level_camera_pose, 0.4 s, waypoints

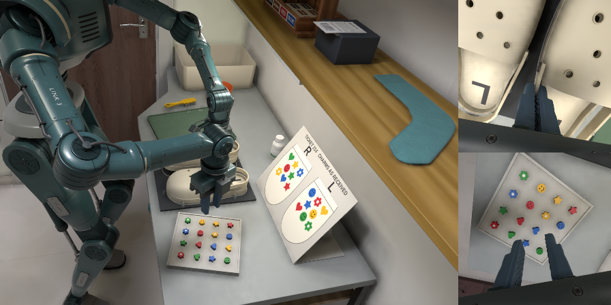R 28 720 703, 1 100 0, 72 -1 69, 28. L 34 784 989, 1 100 0, -38 0 93, 3. Base. Camera 868, 6 61 79, 99 -10 0
R507680426501600500572499569028 L508696497501600500462500593003 B500500500

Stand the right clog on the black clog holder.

L508697497500600500462500593000
